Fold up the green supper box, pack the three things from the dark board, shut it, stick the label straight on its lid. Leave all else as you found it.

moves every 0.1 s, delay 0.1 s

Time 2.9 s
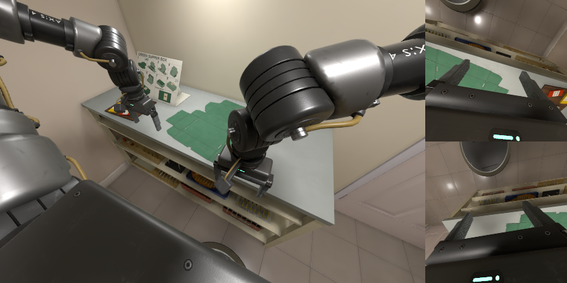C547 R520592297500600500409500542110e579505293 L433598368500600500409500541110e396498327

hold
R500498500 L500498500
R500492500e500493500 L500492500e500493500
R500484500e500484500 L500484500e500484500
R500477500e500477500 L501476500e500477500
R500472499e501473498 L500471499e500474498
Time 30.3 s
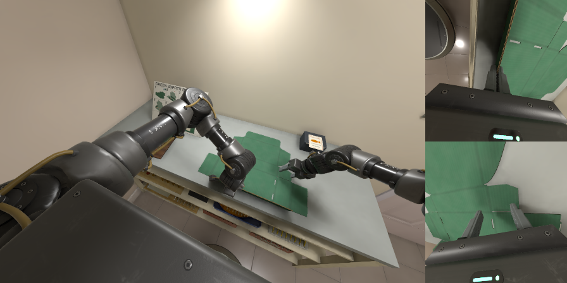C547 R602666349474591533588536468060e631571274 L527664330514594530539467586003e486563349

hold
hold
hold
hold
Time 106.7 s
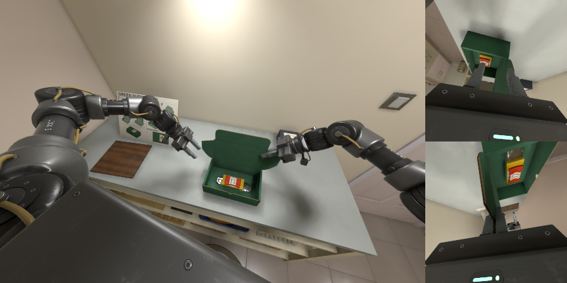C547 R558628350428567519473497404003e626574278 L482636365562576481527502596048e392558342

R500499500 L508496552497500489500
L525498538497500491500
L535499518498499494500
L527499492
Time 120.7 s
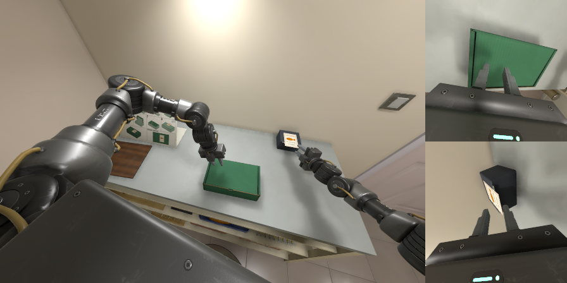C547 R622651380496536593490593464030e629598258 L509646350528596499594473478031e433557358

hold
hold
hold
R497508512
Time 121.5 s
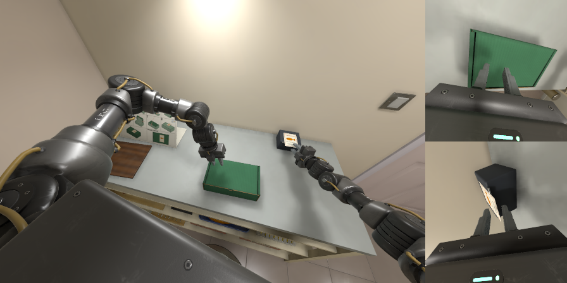C547 R621656388496536593490593464026e621600266 L509646350528596499594473478031e433557358

hold
hold
R501500499500500500474
R500500500
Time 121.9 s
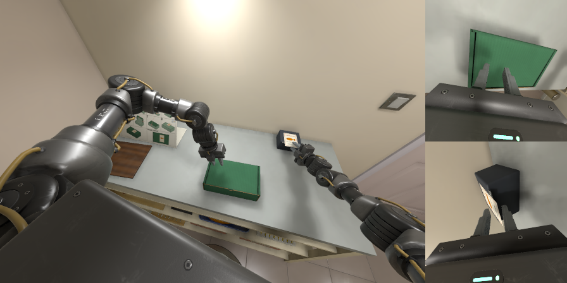C547 R621656390496536593490593464026e616600271 L509646350528596499594473478031e433557358

hold
hold
hold
hold
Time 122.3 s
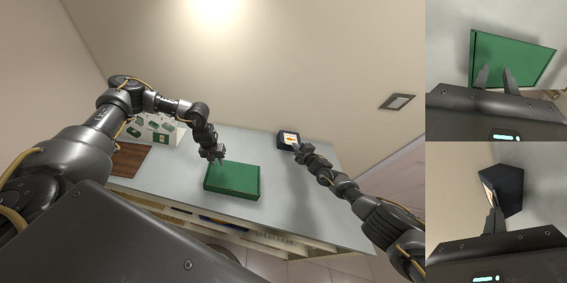C547 R622655391496535594491593465000e617600271 L509646350528596499594472478031e434557358

hold
hold
hold
hold
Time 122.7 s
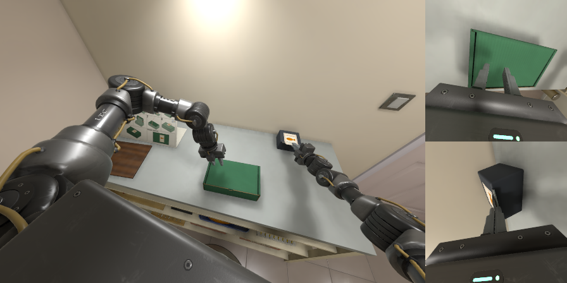C547 R622655391496534594491594466000e617600271 L509646350528596499594473478031e434557358

R500506498
R500500498
R500491498
R499480497
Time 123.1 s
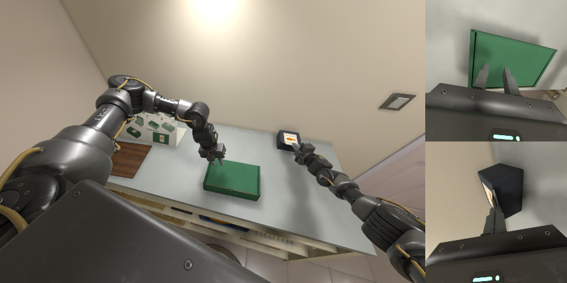C547 R621655390496535594491593465000e617600270 L509646350528596499594473478031e434557358

R499468496
R499460494 L500499498
R499459495
R499471498
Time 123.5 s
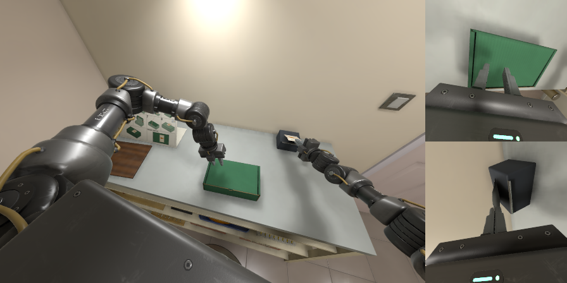C547 R621643389496536593490593464000e625595267 L509646350528596499594473478031e434557358

hold
hold
R500500500
hold
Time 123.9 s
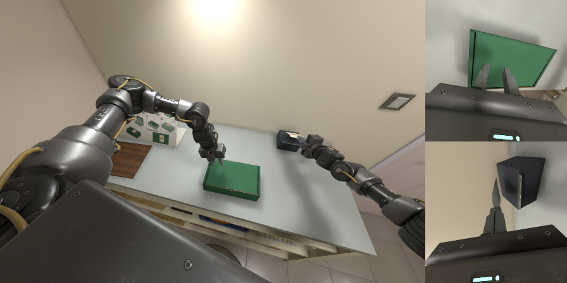C547 R621638389496536593490593464000e629591264 L509646350528596499594473478031e434557358

R489498494
R470497484e508500489
R453496475500499500500
R446497469
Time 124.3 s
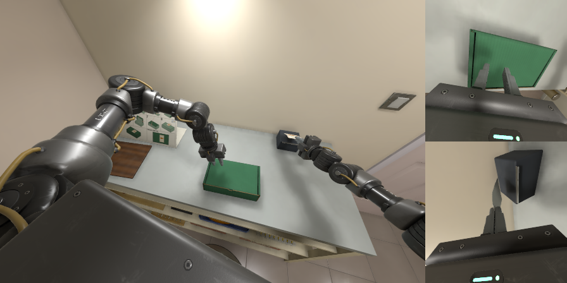C547 R614637385496536593491593464000e630592263 L509646350528596499594473478031e433557358

R447498467
R448500467
R449501467500499500500
R447502466e496515492
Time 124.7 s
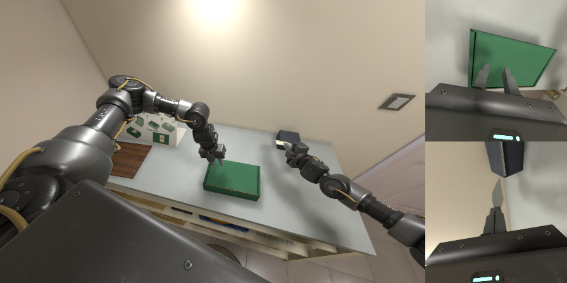C547 R595637373496536593491593464000e633595257 L509646350528596499594473478031e434557358

R448501466e493515495
R447501467e489518497
R448501467500499500500e484521498
R448501467e480524499
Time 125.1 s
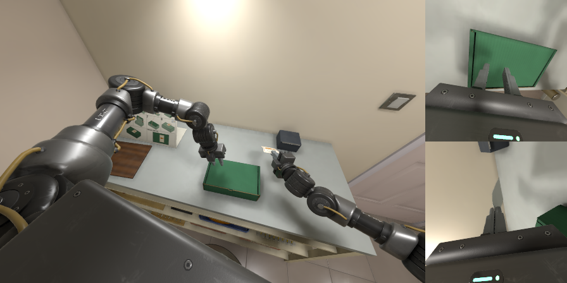C547 R572637359495536593491593463000e629603254 L509646350528596499594473478031e434557358

R448501466e476527500
R448502466e469531501
R448502466501499500500e462534501
R448501467e455536500
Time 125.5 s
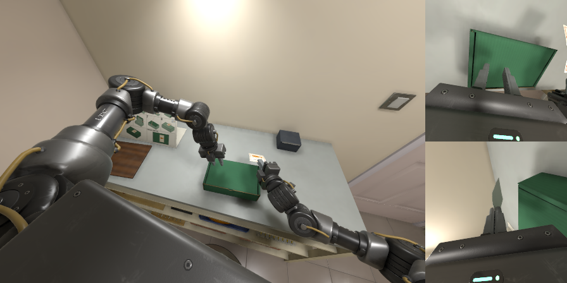C547 R555638347494537593492593463000e622611254 L509646350528596499594473478031e434557358

R449502467
R449501467500500500500
R459506473e446537482 L502501502501500501500
R477513484e468525479 L506504505501500504500
